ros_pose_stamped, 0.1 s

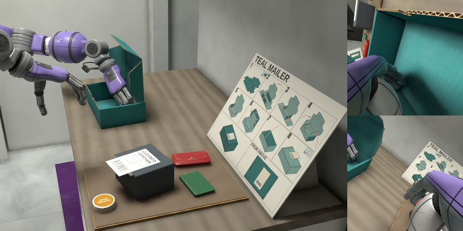R 465 -322 194, 17 2 -98, 98 13 17, 82, tips 15 -2 125, 21 96 126, 4 95 126, -12 96 122. L 703 10 27, 58 6 -81, 11 98 15, 79, tips 16 0 124, 20 -94 126, 4 -94 125, -12 -95 121. Base. Camera 452 -1326 633, 27 86 -44, 95 -30 0
right_pose: {position: {x: 0.4649, y: -0.3222, z: 0.1939}, orientation: {x: 0.656, y: 0.750, z: 0.066, w: 0.058}}
right_gripper: {position: 0.0821}
right_thumb: {thumb_x: 0.0148, thumb_y: -0.0015, thumb_z: 0.1246}
right_index: {index_x: 0.0206, index_y: 0.0957, index_z: 0.1259}
right_middle: {middle_x: 0.0036, middle_y: 0.0955, middle_z: 0.1258}
right_ring: {ring_x: -0.0125, ring_y: 0.0957, ring_z: 0.1217}
left_pose: {position: {x: 0.7033, y: 0.0104, z: 0.0269}, orientation: {x: 0.078, y: 0.948, z: 0.054, w: 0.303}}
left_gripper: {position: 0.0794}
left_thumb: {thumb_x: 0.0155, thumb_y: 0.0003, thumb_z: 0.1244}
left_index: {index_x: 0.0201, index_y: -0.0944, index_z: 0.1258}
left_middle: {middle_x: 0.0040, middle_y: -0.0940, middle_z: 0.1252}
left_ring: {ring_x: -0.0123, ring_y: -0.0954, ring_z: 0.1214}
base: {forward: 0.0000, left: 0.0000, turn_left: 0.000}

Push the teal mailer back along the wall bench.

right_pose: {position: {x: 0.4655, y: -0.3221, z: 0.1936}, orientation: {x: 0.656, y: 0.750, z: 0.066, w: 0.057}}
right_gripper: {position: 0.0822}
right_thumb: {thumb_x: 0.0148, thumb_y: -0.0014, thumb_z: 0.1246}
right_index: {index_x: 0.0206, index_y: 0.0955, index_z: 0.1260}
right_middle: {middle_x: 0.0035, middle_y: 0.0956, middle_z: 0.1258}
right_ring: {ring_x: -0.0124, ring_y: 0.0958, ring_z: 0.1217}
left_pose: {position: {x: 0.7226, y: 0.0119, z: 0.0249}, orientation: {x: 0.077, y: 0.948, z: 0.060, w: 0.304}}
left_gripper: {position: 0.0797}
left_thumb: {thumb_x: 0.0153, thumb_y: 0.0001, thumb_z: 0.1244}
left_index: {index_x: 0.0221, index_y: -0.0944, index_z: 0.1260}
left_middle: {middle_x: 0.0041, middle_y: -0.0930, middle_z: 0.1249}
left_ring: {ring_x: -0.0133, ring_y: -0.0934, ring_z: 0.1214}
base: {forward: 0.0002, left: 0.0000, turn_left: 0.000}
